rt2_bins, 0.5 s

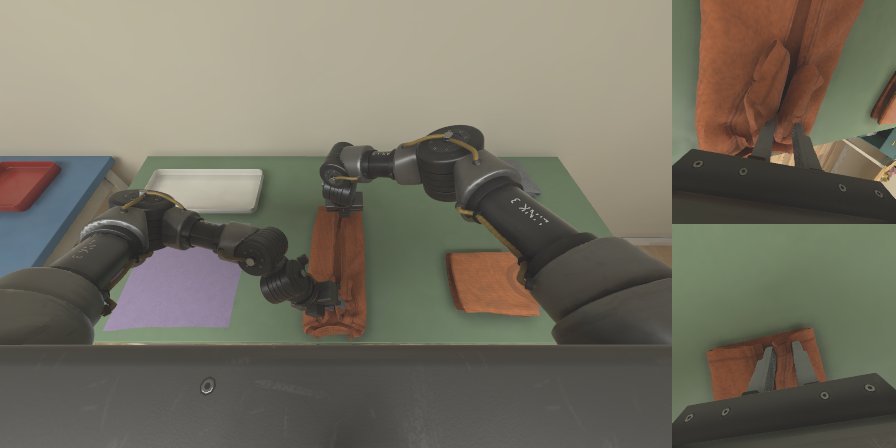R 602 -39 30, 34 -14 -93, -5 -99 13, 24. L 287 0 38, 0 -50 -87, 0 -87 50, 24. Base. Head 0 57. Camera 120 0 696, 54 0 -84, 0 -100 0

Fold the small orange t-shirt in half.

0 128 128 161 143 135 162 199 141 160 167 142 137 157 199 128 128 128 128 128
